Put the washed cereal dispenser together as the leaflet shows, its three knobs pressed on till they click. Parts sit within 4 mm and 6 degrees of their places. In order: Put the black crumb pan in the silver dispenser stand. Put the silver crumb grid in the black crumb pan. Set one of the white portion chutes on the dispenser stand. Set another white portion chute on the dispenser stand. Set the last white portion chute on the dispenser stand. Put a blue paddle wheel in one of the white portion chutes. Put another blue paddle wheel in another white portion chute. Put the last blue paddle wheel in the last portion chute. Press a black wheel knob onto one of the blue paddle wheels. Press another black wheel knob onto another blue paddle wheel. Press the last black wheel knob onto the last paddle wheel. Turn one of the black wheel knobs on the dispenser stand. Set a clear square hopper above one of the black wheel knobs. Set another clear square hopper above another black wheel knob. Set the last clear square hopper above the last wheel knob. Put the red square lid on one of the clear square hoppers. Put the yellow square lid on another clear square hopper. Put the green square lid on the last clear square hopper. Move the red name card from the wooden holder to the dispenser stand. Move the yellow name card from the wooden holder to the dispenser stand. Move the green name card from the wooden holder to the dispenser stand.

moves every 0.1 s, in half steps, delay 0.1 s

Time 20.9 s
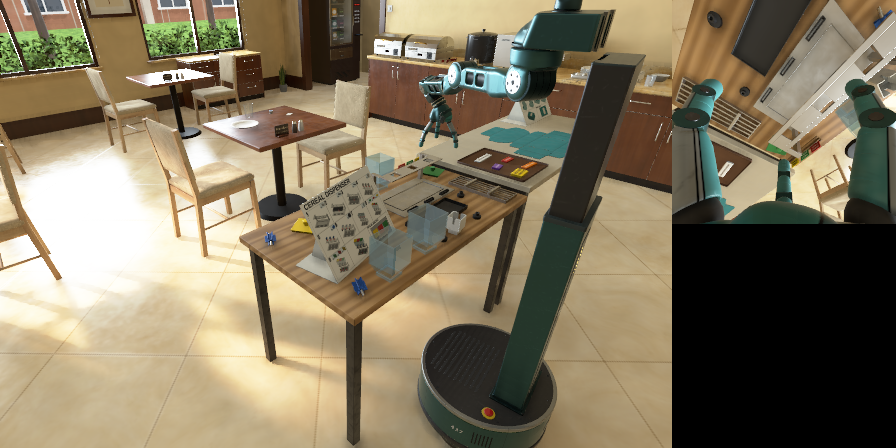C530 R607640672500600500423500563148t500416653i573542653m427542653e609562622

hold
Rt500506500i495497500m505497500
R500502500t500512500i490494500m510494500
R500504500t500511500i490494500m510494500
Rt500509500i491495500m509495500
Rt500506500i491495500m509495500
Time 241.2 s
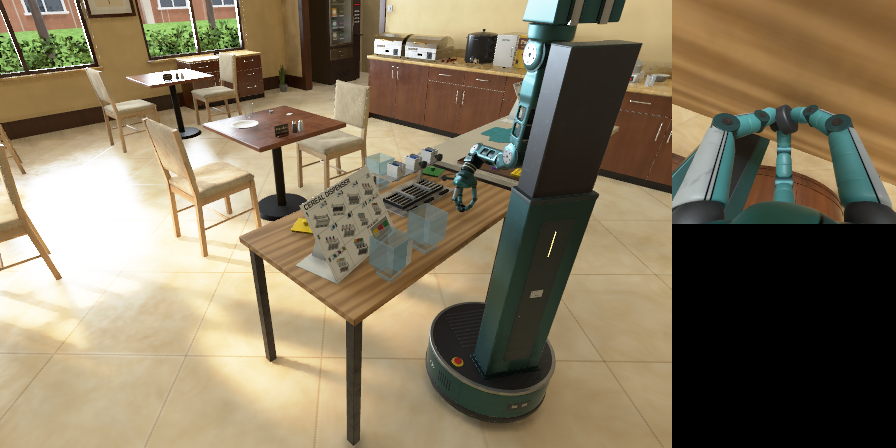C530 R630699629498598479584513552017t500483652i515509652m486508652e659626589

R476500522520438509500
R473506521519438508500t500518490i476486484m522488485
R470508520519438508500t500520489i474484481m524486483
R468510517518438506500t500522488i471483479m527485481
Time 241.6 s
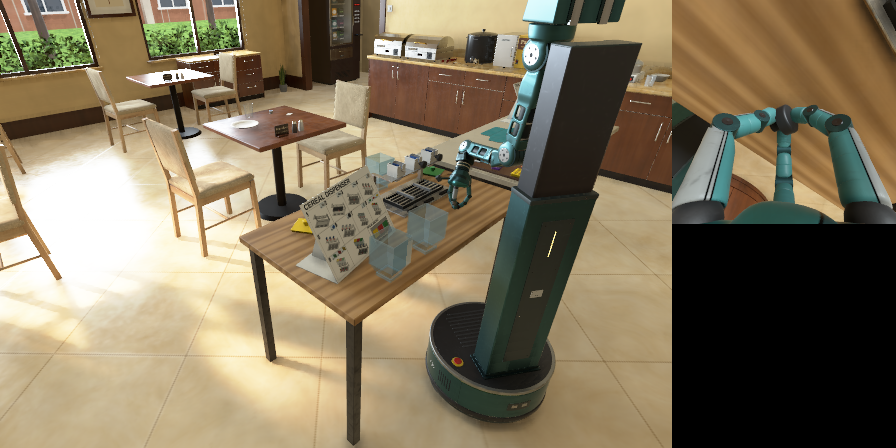C530 R625699635498600494550506586017t500483651i515509652m486508651e657626593

R465510516516436507500
R463510515514436508500
R461510517514436508500
R457510514514436508500
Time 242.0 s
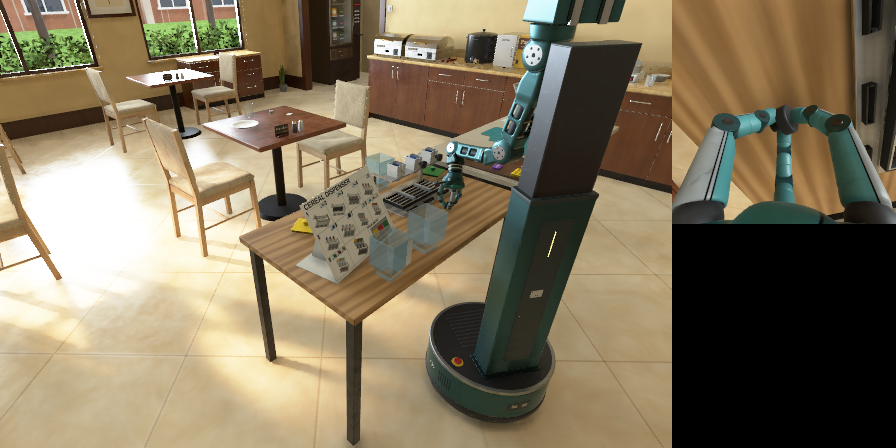C530 R617702638494600504504496600016t500483651i515509652m487508651e653625598

R453506512514438508500
R451502508512438509500
R450498507511436510500
R449494505512436512500
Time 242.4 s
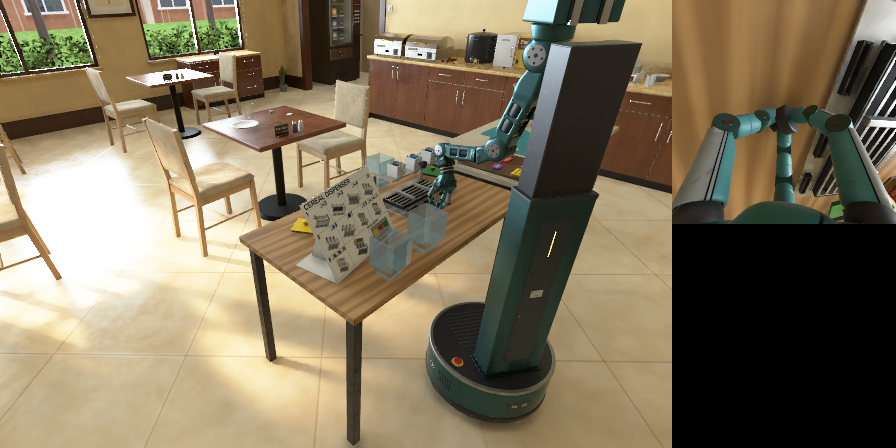C530 R606703641484598509457485589016t500483651i515509652m487508651e647623602

R449488500512436512500
R451482499512436512500
R451476497512436512500
R455468495513436511500
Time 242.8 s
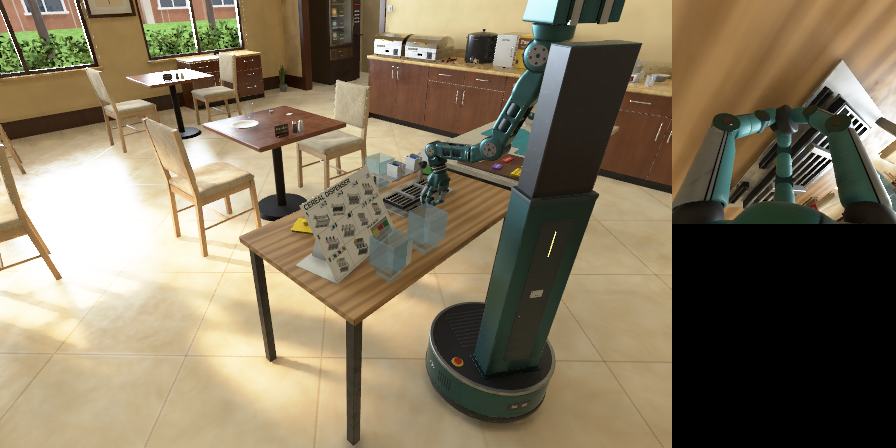C530 R595700641471596506422473556016t500483651i515509652m487508651e642622603

R459462494514436508500
R464458494516438507500
R469454495518438503500
R475452497520438502500i472482479m526485481
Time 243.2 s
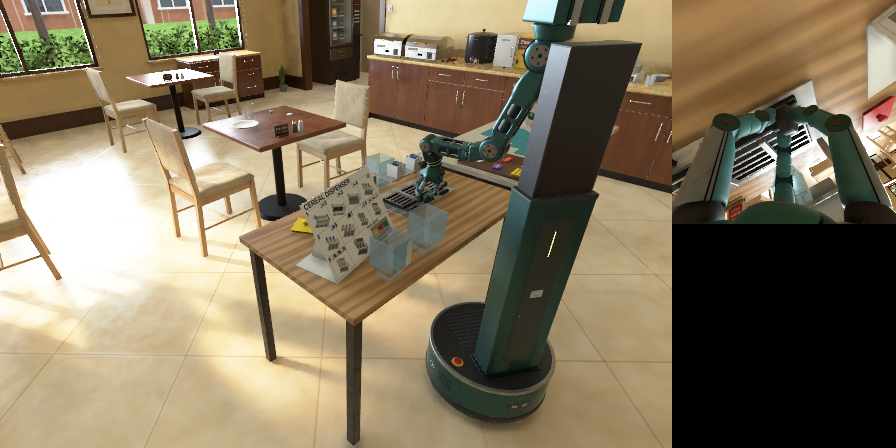C530 R586691640464593501407464510016t500483651i515509652m487508651e641622600

R479450496522438498500i472482479
R483452499523438496500i472482479
R488452503523440491500i472482479
R491452505525440487500i472482479
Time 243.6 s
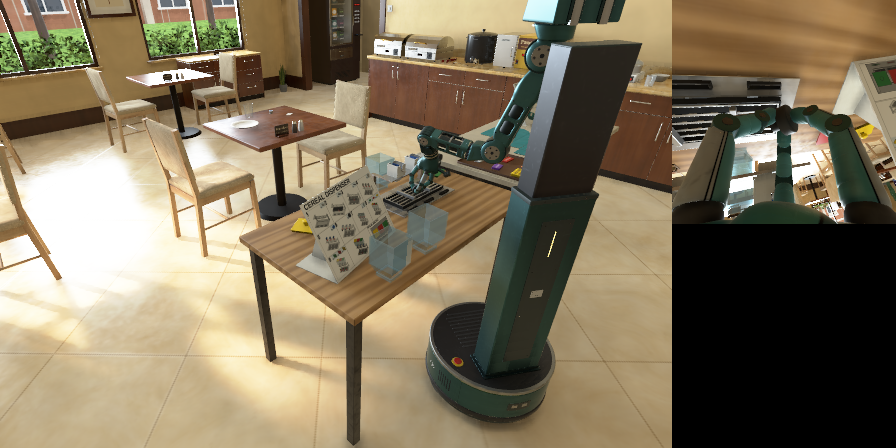C530 R581680640466594500414469460016t500483651i515509652m487508651e641623597

R492456507527440486500i472482479
R492458510526442485500i472482479
R492462514524442481500i472482479
R492466519523444479500i472482479
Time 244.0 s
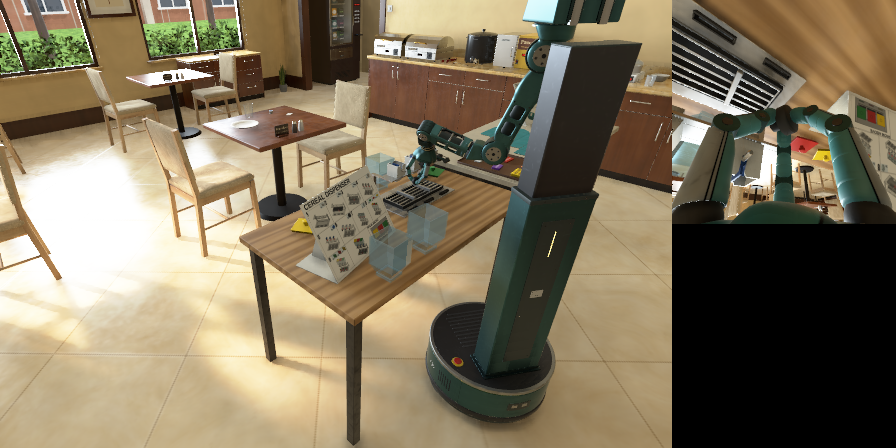C530 R580670642477597505438490422016t500483651i515509652m487508651e640623595

R488474526521452480500i472482479
R482486532516462484500i472482479
R478498530510478489500i472482479
R479506524i472482479
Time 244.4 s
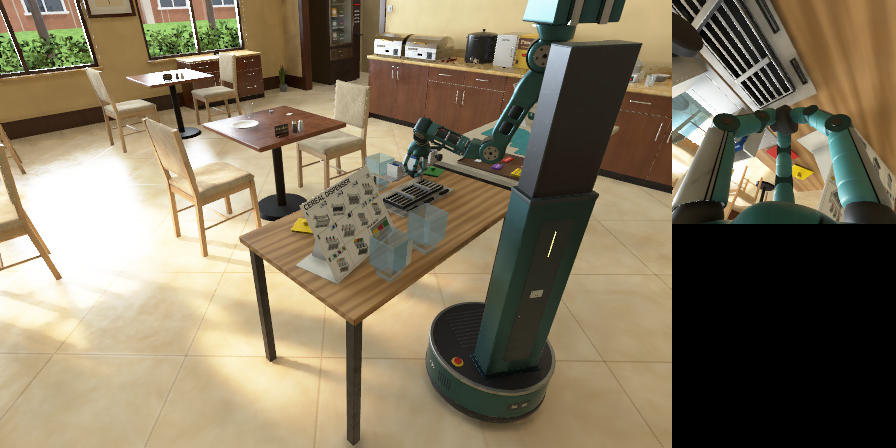C530 R577666648488598513468508406016t500483651i515509652m487508651e637622595

R486506515500498500500i472482479
Ri472482479
Ri472482479
Ri472482479
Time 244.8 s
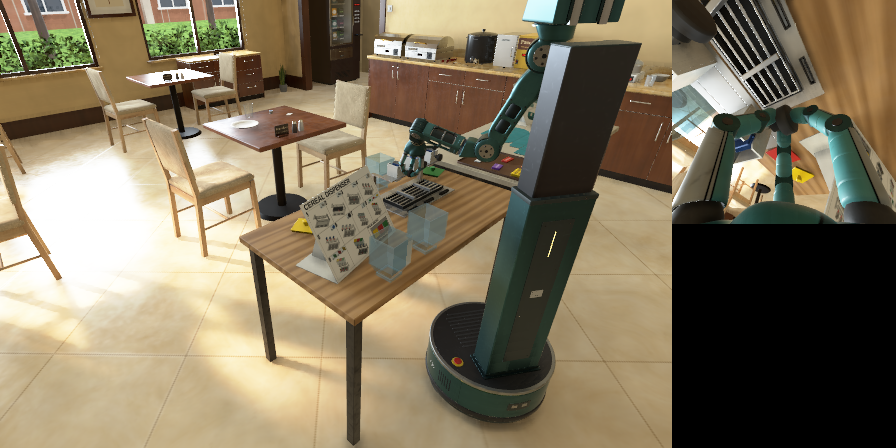C530 R575667651489599513470509405016t500483651i515509652m487508651e634621597

R500500500i472482479
Ri472482479
R498500501i472481479
R498500504499502498500t501522488i472481479
R496500505495502496500t501522488i472481479
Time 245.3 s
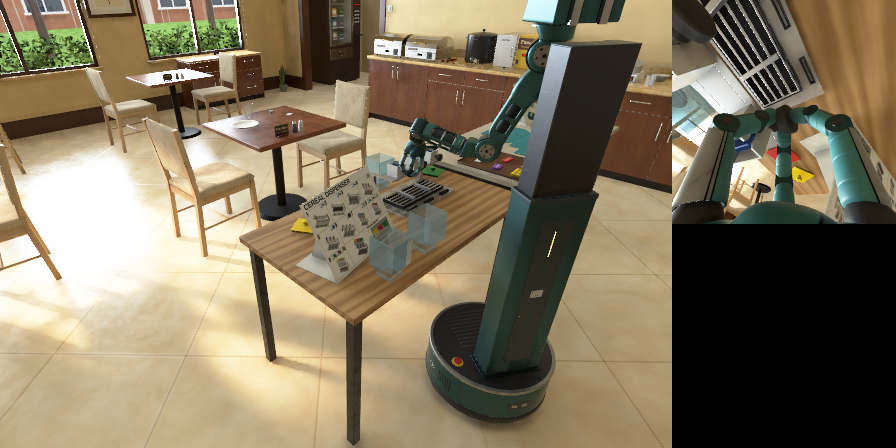C530 R575667651488598513469509405016t500483651i515509652m487508651e634621597

R495500508t501522488i472481479
R493500509t501522488i472481479m526486482
R492500510t501522488i472481479m526486482
R493500509499502498500i472481478m526486481
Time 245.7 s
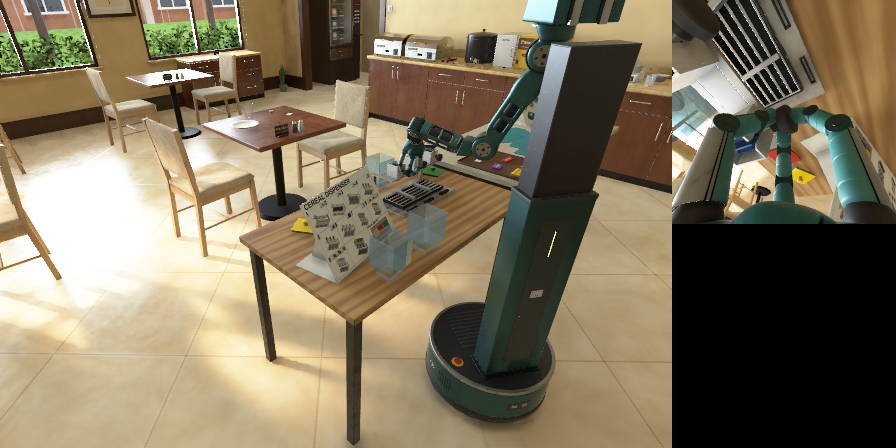C530 R573667653490599511469507405016t500483651i515509652m486508651e632620599

R492500507i472481478m526486481
R491498508500500500500t501522488i472481479m526486482
R492500510t501522488i472481479m526486482
R493500509t501522488i472481479m526486482
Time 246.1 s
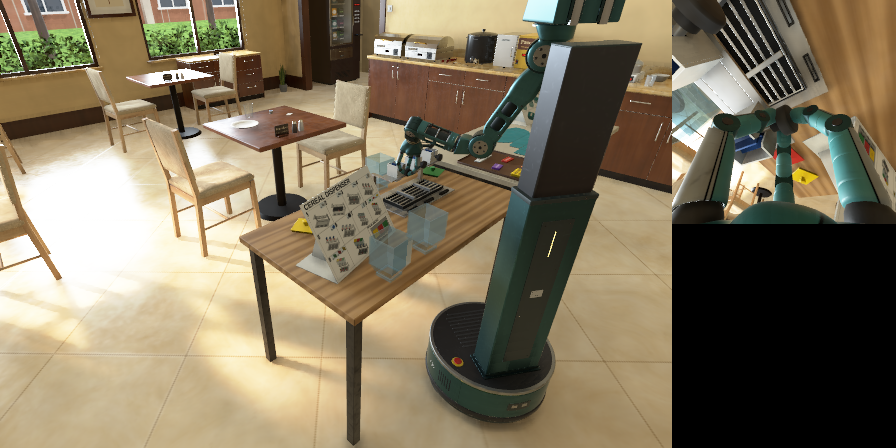C530 R572667654491599511468507405016t500483651i515509652m487508651e629619601

Rt501522488i472481479m526486482
Rt501522488i472481478m526486482
Rt501522488i472481478m526486482
Rt501522488i472481478m526486482
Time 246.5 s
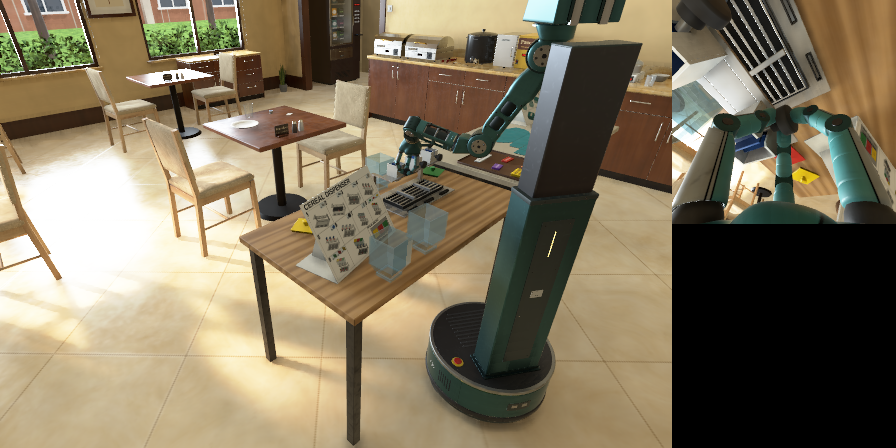C530 R571667655491599510468507405016t500483651i515509652m487508651e628618601

Rt501522488i472481478m526486482
R499500498t501522488i472481478m526486482
R502500496t501522488i472481478m526486482
R504500495t501522488i472481478m526486482
R506500494t501522488i472481478m526486482
R504500495t501522488i472481478m526486482
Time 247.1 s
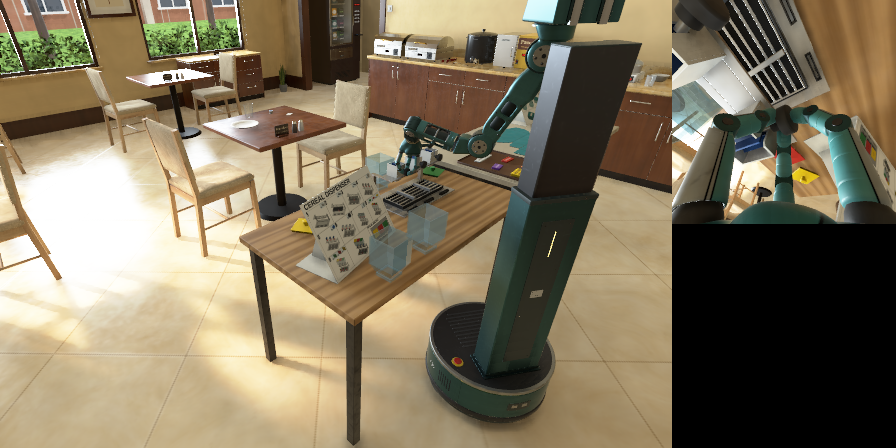C530 R571667655491599511468507405016t500483651i515509652m487508651e629619601

Rt501522488i472481478m526486482
R498500501t501522488i472481478m526486482
R498500504498500501500t501522488i472481478m526486482
R499500505486500515500t501522488i472481478m526486482
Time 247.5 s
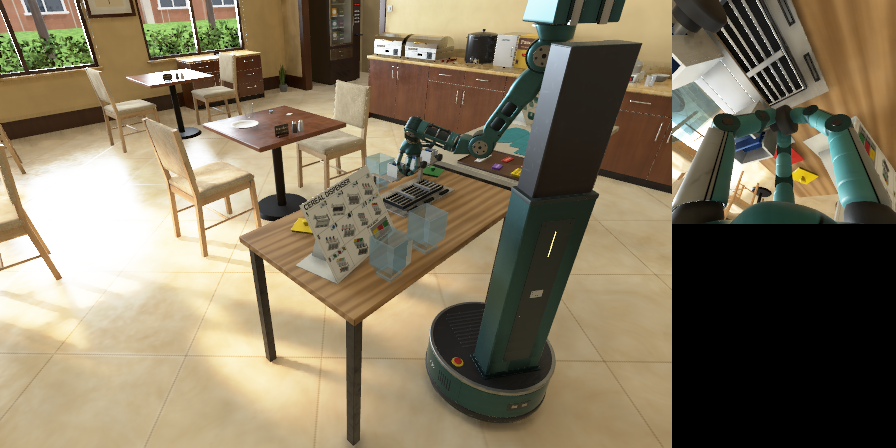C530 R572667654491599511468507405016t500483651i515509652m487508651e629619601

R504502507470500532500t501522488i472481478m526486482
R509502507463500539500t501522488i472481478m526486482
R509504507463500539500t501522488i472481478m526486482
R506504506463500539500t501522488i472481478m526486482
